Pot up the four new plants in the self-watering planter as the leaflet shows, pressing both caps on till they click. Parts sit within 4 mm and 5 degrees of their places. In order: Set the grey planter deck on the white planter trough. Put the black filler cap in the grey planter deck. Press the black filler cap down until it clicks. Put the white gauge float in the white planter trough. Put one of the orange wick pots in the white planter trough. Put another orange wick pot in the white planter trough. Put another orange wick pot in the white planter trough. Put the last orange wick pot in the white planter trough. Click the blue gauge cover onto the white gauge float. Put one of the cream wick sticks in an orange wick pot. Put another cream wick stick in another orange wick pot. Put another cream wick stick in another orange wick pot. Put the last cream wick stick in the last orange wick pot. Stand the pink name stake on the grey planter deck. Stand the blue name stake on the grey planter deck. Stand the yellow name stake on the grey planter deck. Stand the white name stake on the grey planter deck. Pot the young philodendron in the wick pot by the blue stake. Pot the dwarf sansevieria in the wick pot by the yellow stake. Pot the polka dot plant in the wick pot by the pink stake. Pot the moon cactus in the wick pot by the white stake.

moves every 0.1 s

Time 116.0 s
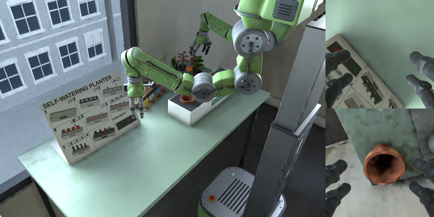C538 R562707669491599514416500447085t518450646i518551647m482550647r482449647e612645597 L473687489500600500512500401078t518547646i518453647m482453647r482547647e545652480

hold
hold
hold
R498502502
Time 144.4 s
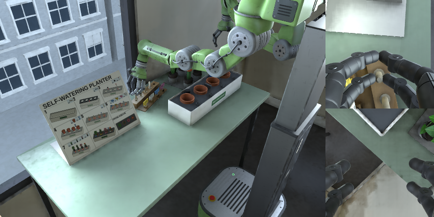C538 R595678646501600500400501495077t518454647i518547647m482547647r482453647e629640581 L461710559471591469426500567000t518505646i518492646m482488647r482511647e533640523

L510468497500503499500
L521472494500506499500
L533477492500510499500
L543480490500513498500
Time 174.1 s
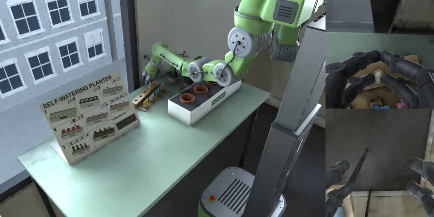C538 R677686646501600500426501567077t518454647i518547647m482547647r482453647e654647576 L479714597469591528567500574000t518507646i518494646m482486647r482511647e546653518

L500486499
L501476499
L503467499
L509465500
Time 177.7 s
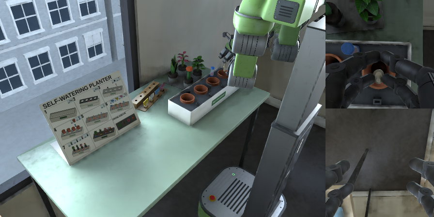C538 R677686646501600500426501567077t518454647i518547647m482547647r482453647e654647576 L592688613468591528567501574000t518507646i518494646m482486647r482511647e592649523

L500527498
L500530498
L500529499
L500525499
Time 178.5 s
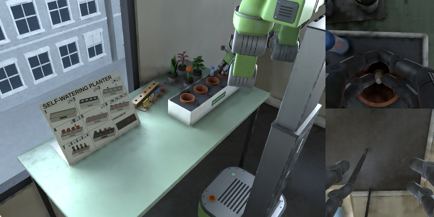C538 R677686646501600500426501567077t518454647i518547647m482547647r482453647e654647576 L592707613468591528567501574000t518507646i518494646m482486647r482511647e592656521

Lt500506500i500494500m500500499r500502499
Lt500509501i500491501m500497500r500505500
Li500491502r500506500
Li500494501r500506500
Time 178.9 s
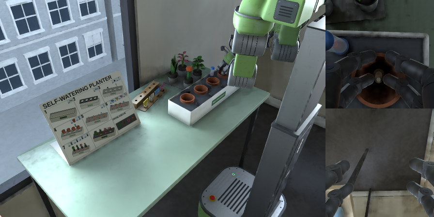C538 R677686646501600500426501567077t518454647i518547647m482547647r482453647e654647576 L592708613468591528567501574013t518515647i518486646m482484647r482513646e592656521

hold
Lt500501500i500499500r500506501
hold
hold
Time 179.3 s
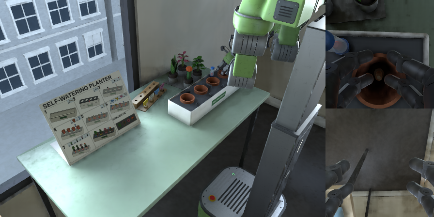C538 R677686646501600500426501567077t518454647i518547647m482547647r482453647e654647576 L592708613468591528567500574017t518516647i518483647m482484647r482515646e592656521

Lr500506502
L500497499
L500491499
L499482499r500505501
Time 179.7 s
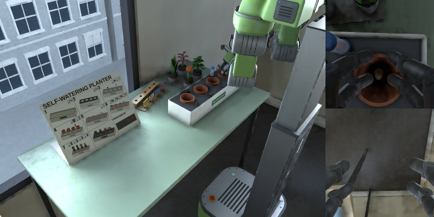C538 R677686646501600500426501567077t518454647i518547647m482547647r482453647e654647576 L592705613468591528567501574017t518517647i518483647m482484647r482520647e592656521

L498472498500499499500r500499500
L491468497500495497500r500497499
Re500501501 L482471495501491495500e492487502
L474476494502487494500
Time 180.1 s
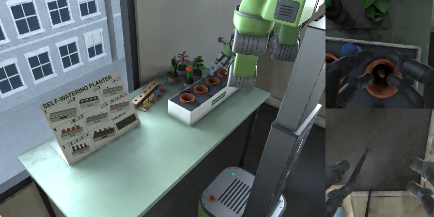C538 R677686646501600500426501567077t518454647i518547647m482547647r482453647e654647576 L587693612471592527560496580017t518517647i518483647m482484647r482518647e590652521

L470481494502485494500r500499500
L468484494502484493500
L468485494502484493500
L467488493501483493500
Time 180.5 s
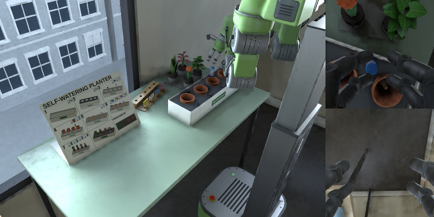C538 R677686646501600500426501567077t518454647i518547647m482547647r482453647e654647576 L573686610475594523538488592017t518517647i518483647m482484647r482517647e584650521

L467492492501483494500
L467493493501484494500
L466495493501484494500
L466496493501483494500
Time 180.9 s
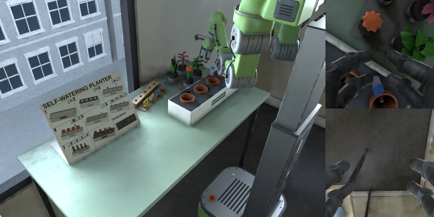C538 R677686646501600500426501567077t518454647i518547647m482547647r482453647e654647576 L558684607480596519512484598017t518517647i518483647m482484647r482517647e577648522

L465498493500483494500
L465498493500484494500
L465499492501483494500
L466500492501483495500
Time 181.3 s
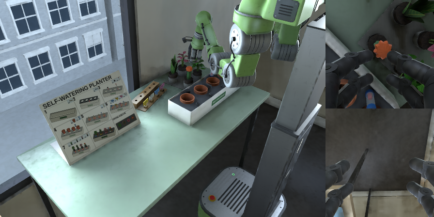C538 R677686646501600500426501567077t518454647i518547647m482547647r482453647e654647576 L543684604485598515485483597017t518517647i518483647m482484647r482517647e570647523

L466500493500483495500
L466501493499483495500
L467504493499483495500
L469508493500483496500
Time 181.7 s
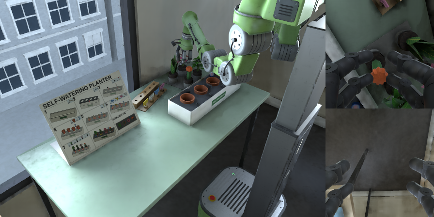C538 R677686646501600500426501567077t518454647i518547647m482547647r482453647e654647576 L528685602489599510459487590017t518517647i518483647m482484647r482517647e562645526

L470510493500483496500
L471513493499483496500
L473516494499483496500
L474520495499483496500
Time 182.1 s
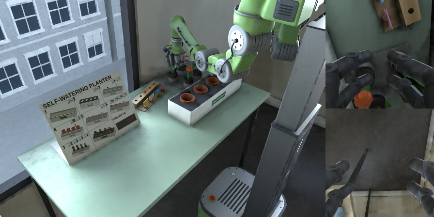C538 R677686646501600500426501567077t518454647i518547647m482547647r482453647e654647576 L516692600494600506436492577017t518517647i518483647m482484647r482517647e554645528

L475523495499483496500
L476524494499483497500
L476526494499483497500
L478527495499485497500
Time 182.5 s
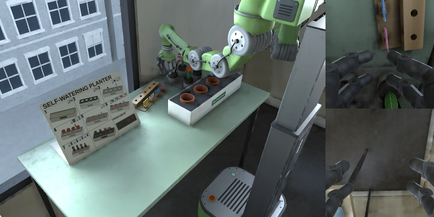C538 R677686646501600500426501567077t518454647i518547647m482547647r482453647e654647576 L505704598499600502419498558017t518517647i518483647m482484647r482517647e547645530

L482529495499487498500
L487525496499491499500
L494519498500495500500
L498511499
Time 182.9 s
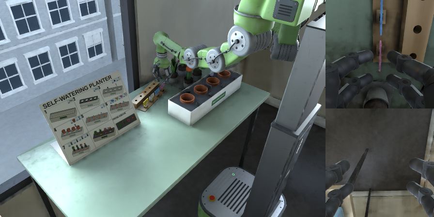C538 R677686646501600500426501567077t518454647i518547647m482547647r482453647e654647576 L500714597501600500412501548017t518517647i518483647m482484647r482517647e542643533

L500504498
L501500498
R500499498
hold
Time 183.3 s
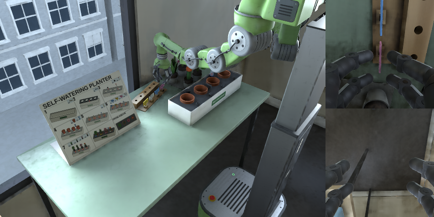C538 R677686646501600500426501567077t518454647i518547647m482547647r482453647e654647576 L500715597500600500412500548017t518517647i518483647m482484647r482517647e542644532

L500502499t500498499i500502499m500502499r500498499
L500506499t500494498i500509497m500509497r500491497
L500510498t500498500i500502500m500502500r500498500
L500515498t500497499i500505498m500505498r500495498
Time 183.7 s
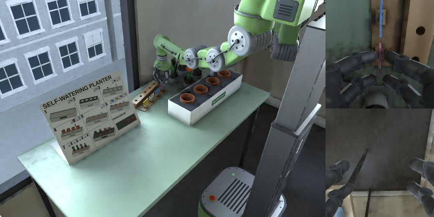C538 R677686646501600500426501567077t518454647i518547647m482547647r482453647e654647576 L500718597500600500412500548009t518513646i518488645m482488646r482513645e542644533

L500516498t500491497i500513495m500513495r500487495
L500511498t500501501i500498501m500498501r500501501
L500506498m500494503r500505503
L500503498t500505502i500492503m500492503r500507503
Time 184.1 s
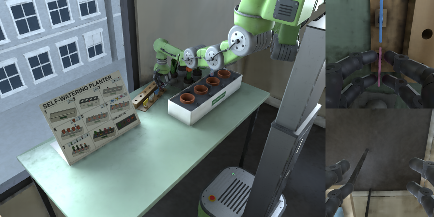C538 R677686646501600500426501567077t518454647i518547647m482547647r482453647e654647576 L500723597500600500412500548009t518513646i518488646m482488646r482512646e542644533

Li500496501m500496501r500503501
Lm500499500
Lt500494500i500505500m500505500r500495500
Lt500494500i500505500
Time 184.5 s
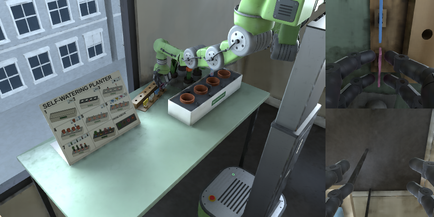C538 R677686646501600500426501567077t518454647i518547647m482547647r482453647e654647576 L500723597500600500412500548008t518511647i518488647m482488647r482512647e542644533

Lt500494500i500505500m500505500r500495500
Lt500494500i500505500m500506500r500495500
Li500505500m500506500r500495500
Lt500495497i500507497m500507497r500493497
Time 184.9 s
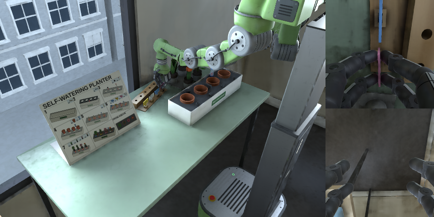C538 R677686646501600500426501567077t518454647i518547647m482547647r482453647e654647576 L500723597500600500412500548000t518507648i518491647m482492648r482508647e542644533

Lt500484491i500523487m500522487r500477487
Lt500475483i500536475m500535475r500465475
Lt500472481i500538471m500538471r500462471
L501495499i500538472m500537472r500463472
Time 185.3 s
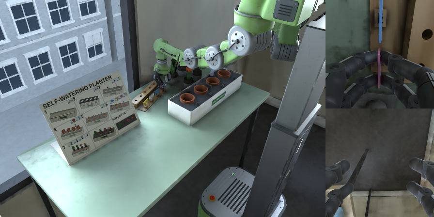C538 R677686646501600500426501567077t518454647i518547647m482547647r482453647e654647576 L500723597500600500412500548000t519505646i518493646m482494646r482506645e542644533

L501489499m500537473r500463473
L504481498
L509473496
L520471493499502500500
